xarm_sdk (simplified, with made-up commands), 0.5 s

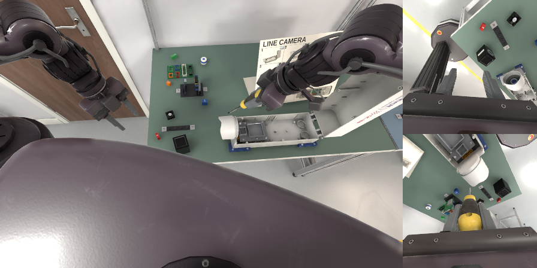R 452 -17 1162, 11 41 -91, -99 16 -5, 31. L 276 324 1127, -4 -31 -95, 94 -33 6, 50. Base. Head 20 66. Camera 111 23 1600, 38 14 -91, 34 -94 0
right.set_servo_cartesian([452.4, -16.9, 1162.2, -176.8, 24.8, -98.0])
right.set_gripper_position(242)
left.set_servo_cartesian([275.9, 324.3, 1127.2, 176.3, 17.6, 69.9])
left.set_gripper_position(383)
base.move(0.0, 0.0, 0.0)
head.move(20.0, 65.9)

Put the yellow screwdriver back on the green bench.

right.set_servo_cartesian([456.6, 12.0, 1168.2, -161.9, 49.8, -75.5])
right.set_gripper_position(0)
left.set_servo_cartesian([360.7, 217.1, 1164.0, 175.3, 26.9, 74.8])
base.move(0.1, -0.1, 0.0)
